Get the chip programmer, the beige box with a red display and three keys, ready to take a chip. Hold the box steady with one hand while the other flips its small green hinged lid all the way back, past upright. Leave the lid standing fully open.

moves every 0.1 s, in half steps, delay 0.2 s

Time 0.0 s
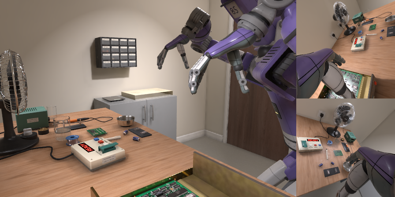C511 R527507479500600500402500520096t515488623i521606624m504606625r487607622e573478544 L542517374500600500598500480096t515512623i521394624m504394625r487393622e616517345

hold
Rt507504501i500503499m500501500
Rt537527501i501509496m500509499r500504499
Rt558557487i503525486m500522495r499513495
Rt551582467i505530479m500539482r497528485
Rt511588453i505530475m500535479r496531480
Rt486562464i503516485m501522484
Ri501508491m501509491r498511489
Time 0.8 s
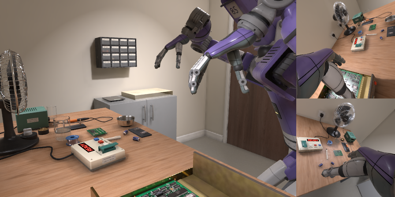C511 R527507479500600500402500520074t574539612i524627613m504630620r486621616e573478544 L542517374500600500598500480096t515512623i521394624m504394625r487393622e616517345

Rt487510496
Rt492505498 L500500500
Ri500503496r499501499 Lm500502500
Li498500500m500519499r500511501
Rt498501499 Li496500500m500544485r500542494
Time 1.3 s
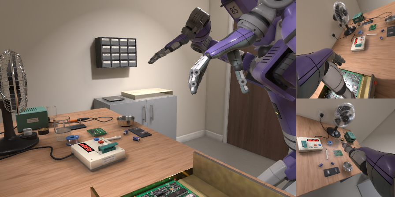C511 R527507479500600500402500520030t559602576i526640601m505653602r483644598e573478544 L542517374500600500598500480096t515512623i521394624m504394625r487393622e616517345

Rt501500499 Li495500500m502555462r502564467
Rt500500499 Lm502541456r503551448
Li498500500m502518469r502524455
Rt499500500 Lr501503476
Lm500501493r500500492
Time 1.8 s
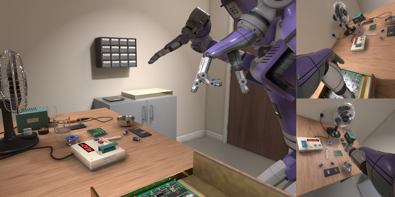C511 R527507479500600500402500520028t556604574i526641600m505653602r482645597e573478544 L542517374500600500598500480074t515512623i516395624m505452591r489457591e616517345

Li500501500r500499496
R492506495500496502500 L491504509496502502500t500494501i500506501r500500498
R479518486500492502500 L475510526491508505500t500489501i500511501
R462534476500484504500 L455518546483514510500t500488501i500515501
R449546469497478506500 L442526561479516514500t500487500i500514500
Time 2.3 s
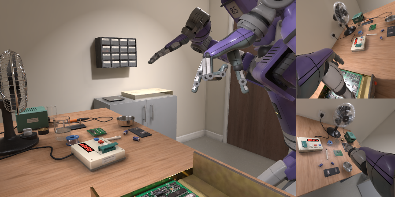C511 R527507478499600500402499519028t555604574i526641600m505653602r482645597e573478544 L542517374500600499598500480069t515511623i516397624m506456575r490460566e616517345

R441556466497476508500 L435530568474518516500t500487500i500513500
R441562466497476508500 L433534570474520516500t500487500i500513500
R441566466497474510500 L433538570474520516500t500487500i500507500
R443568470497474510500 L433540568474520516500t500490500i500505500
R443574470497474510500 L433542570474520518500t500497500i500503500
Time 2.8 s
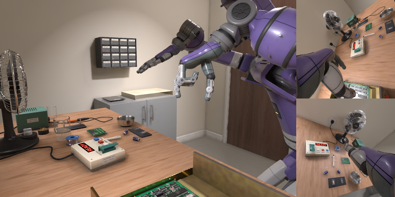C511 R514519471495600498400495501028t555604574i526641600m505653602r482645597e569487541 L527523389487597481593506465038t515491624i516419625m506457575r490460566e606511346

R444576473497476510500 L435546568474520518500t500498500
R446578475497476510500 L438550564474520516500t500497500i500505500m500500499
R446584477499474508500 L438552564474522516500t501482497i501518497m500500497r500499498
R446588481499474508500 L436556562474522518500t500495499i500505499m500500499r500499500e428496535
R449590483497474510500 L438560558474520518500t500503500i499495500m500500501r500500501e428506537
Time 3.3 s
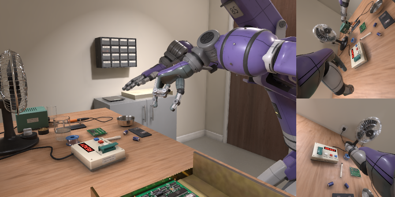C511 R499538463488599495403487479028t555604574i526641600m505653602r482645597e565500538 L510534405469588463585508447026t515482624i516426625m506457574r490460566e590504351

R451592483497474510500 L442566557474520518500e430508543
R451594485497474510500 L442566557474520518500i499494501e429498549
R457592490497476508500 L449568549474520516500
R463582492497478508500 L454564544477518514500e445500549
R469570493497482506500 L465556535483514512500e458502540
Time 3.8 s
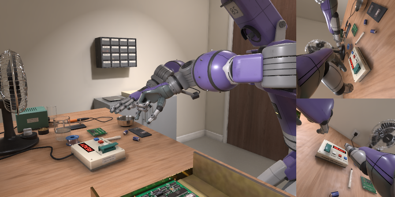C511 R486561458483598491412481457028t555604574i526641600m505653602r482645597e563516532 L494549421450572452573505431024t515480624i515426625m506457574r490460566e571504362

R476552496497488506500 L474542524487510509500e469504533
R486534497498492504500 L485528513491508505500e482500520
Le493496507
R500504500500500500500 L500502500
hold
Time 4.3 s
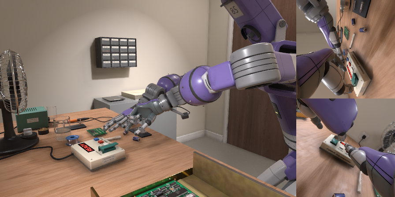C511 R479577457480597486420476445028t555604574i526641600m505653602r482645598e563525525 L485561429438559449564500423024t515480624i515425625m506457574r490460566e561504372

hold
R500502500 L500502500
hold
R500504500 L498502500
hold
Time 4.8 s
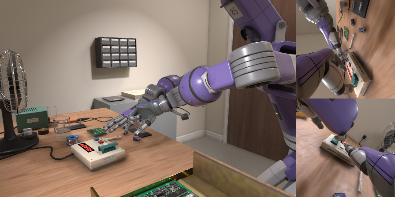C511 R479577457480597486420476445028t555604574i526641600m505653602r482645598e563526526 L485562429437559449563500423024t515480624i515425625m506457574r490460566e561504372

hold
hold
R496514498 L498506498
R492530495 L493514493
R493540493 L487522489
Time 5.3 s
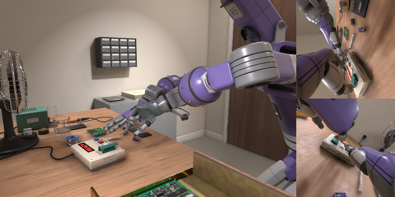C511 R479578457480597486420476445028t555604574i526641600m505653602r482645598e563526525 L484562429437559449563500423024t515480624i515425625m506457574r490460566e561504372

R492536495 L483524486e493496509
R496530498 L483524486
R498524500 L483522488
R500524500m500501500 L489522489
R500524500i501501498m499501500 L491514493
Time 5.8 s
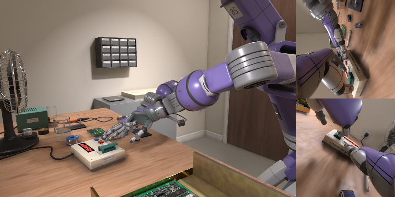C511 R477586456480597486420475445029t555604574i526642599m505654601r482645597e564530520 L481567426438559449563500423024t515480624i515425625m506457574r490460566e560504373

Rm499499502 L494508495
R502516502i501499500m499497504
R504514502i501497503m500495506r501498503
Ri501499500 L498502500
Ri501496503m500495506r501497504
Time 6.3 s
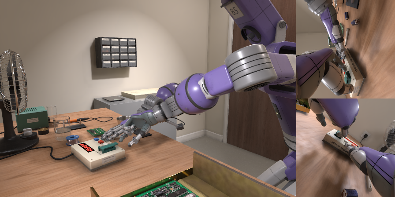C511 R476587456477596484421472446032t555604574i526645595m504657598r482646595e564532520 L480570425437559449563500423024t515480624i515425625m506457574r490460566e560506374

Ri501498500m499494506r500498503
Ri501496502m499494507r500497504
Ri501498500 L498500500
Ri501499499r501495506
Rm500492509r501494506
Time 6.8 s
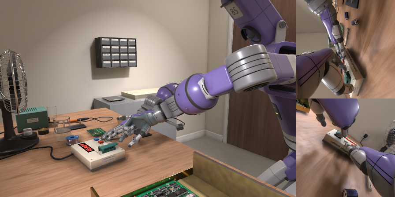C511 R476587455477596484421472446032t555604574i527644594m504656598r482647596e564532520 L479570425438559449563500423024t515480624i515425625m506457574r490460566e560506374

L498500500
Ri500499501r501495504
Ri499499503m500491510
Rm500490510 L496506498
Rm500490511 L491514493
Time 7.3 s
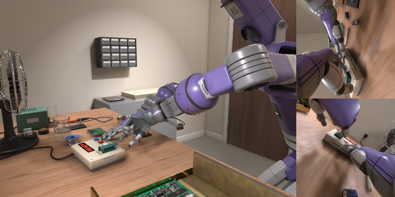C511 R476587455477596485421472446031t555604574i528644594m504656599r482646596e564532520 L479570425437559449563500423024t515480624i515425625m506457574r490460566e560506374

R504514502505500492500i500499503m500489511r500494506 L489518491e493498509
L489516493e493494509
Rm500489512r500495506 L490508495e495492508
Ri499498502 L491508493
Ri500499501m500489512 L493500493
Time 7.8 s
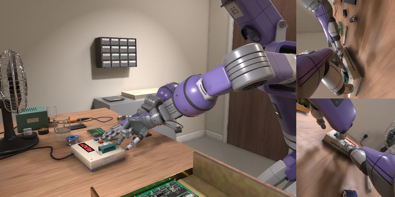C511 R476587455477596484421472445031t555604574i527644596m504655600r482644597e564532519 L478573424437559449563500423024t515480624i515425625m506457574r490460566e559505375

Ri500499501r501495505 L494498495
Ri500498502r501496505 L494492497
L494488495
Ri500498502 L493482493
Rr501497504 L491482493
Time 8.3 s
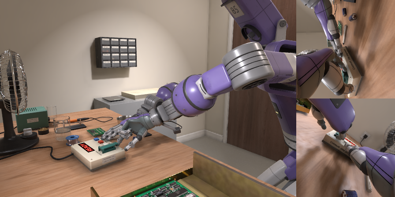C511 R476587455476596484421471446030t555604574i527644597m504654601r482644598e565532519 L477572423438559449563500422024t515480624i516426625m506457574r490460566e559505375

L487476491
L483468488
Rm500489511 L481464484
Rr500495505 L478464482
L472468479
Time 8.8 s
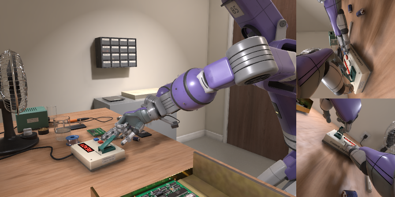C511 R476587455476596484421471445030t555604574i527643597m504654601r483645598e565532519 L474565420437559449563500423024t515480624i515426625m506457574r490460566e560501374

Rm500488511r500496504 L468474475
Ri499498502r500498502 L466482473
L468488475
Ri499498503 L472496479
Rm500487512r499497503 L477500484
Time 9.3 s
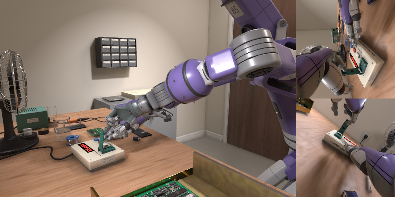C511 R476587455476596484421472445030t555604574i527643597m505654601r483645598e565532519 L466558414438559449563500423024t515480624i515426625m506457574r490460566e561497373

L485502489
Ri499498502m500487513
Ri499498502m499486513
R505518509i499499501
Ri499498502r498498502
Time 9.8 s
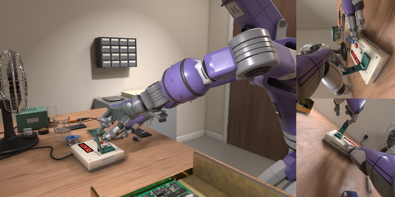C511 R476587455476596484422472445030t555604574i527644597m505654601r483644598e565532519 L463558411437559449563500423024t515480624i515426625m506457574r490460566e560497374

Rm499486514 L496502498
L495502491500504500500
L495502489500506500500
hold
Ri500498502
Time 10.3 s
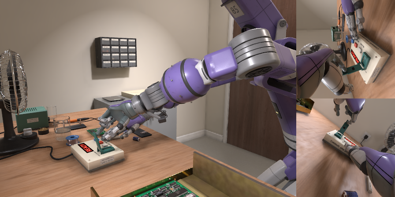C511 R476587455476596484422472445030t555604574i526643597m505654601r482645598e565532519 L462558410437559450562500422024t515480624i515426625m506457574r490460566e561497374

hold
Rm498485514
R506516505505506490500i500498503 L504500504
R509512495505510490500 L511498511
R511498493m497485514r500499502 L524492522500502500500
R510476499i500499502 L539482534
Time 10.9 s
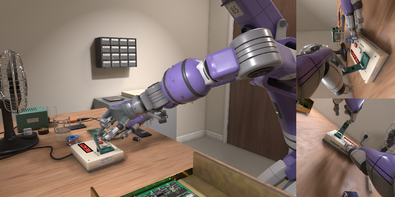C511 R477587454476596485421472446030t555604574i527643597m505654601r482644598e565532519 L463558410436559451561500421024t515480624i515426625m506457574r490460566e561497373

R515450509503504492500r501500500 L550468541
R528426521i500501498m500489509r501501499 L556456544
R542416526i500502497m501501499 L552450541
R551418533i500501498m502508493r500501499 L545450534e513478495
R549436531m501510492 L532458525e511484495
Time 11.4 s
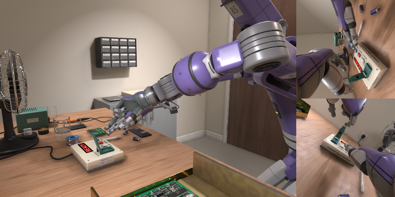C511 R481575456479597487418475448022t555604574i526642599m503639615r482645598e564525525 L474551419435559451560500420024t515480624i515426625m506457574r490460566e564494371

R540456526m501510491 L521470516
R523474514m500507493 L511482509
Rr500501499 L504494502
hold
Rr500499500
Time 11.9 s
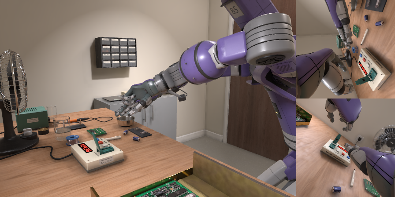C511 R490563462479597487418476449029t555604574i526643597m504653603r482645598e565518541 L481542424436559451561500420024t515480624i515426625m506457574r490460566e567490370

Rr500499500
hold
hold
R500498500
hold
hold
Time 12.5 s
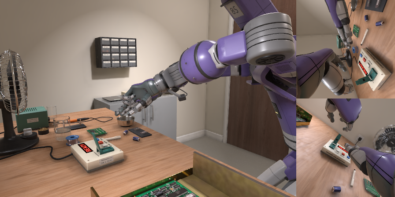C511 R490563462480597487418476448030t555604574i526643597m504654602r482645597e565517541 L480542424436559451561500420024t515480624i515426625m506457574r490460566e567490370

hold
hold
hold
hold
hold
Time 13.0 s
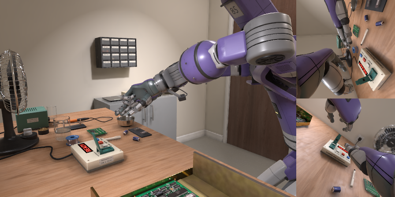C511 R490563462480597487418476448030t555604574i526643597m504654602r482645597e565517541 L480542424436559451561500420024t515480624i515426625m506457574r490460566e567490370

hold
hold
hold
hold
hold
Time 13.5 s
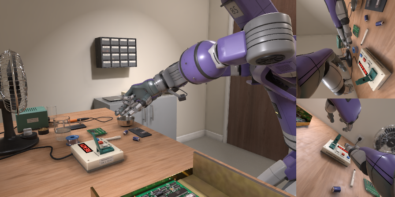C511 R490563462480597487418476448030t555604574i526643597m504654602r482645597e565517541 L480542424436559451561500420024t515480624i515426625m506457574r490460566e567490370

done
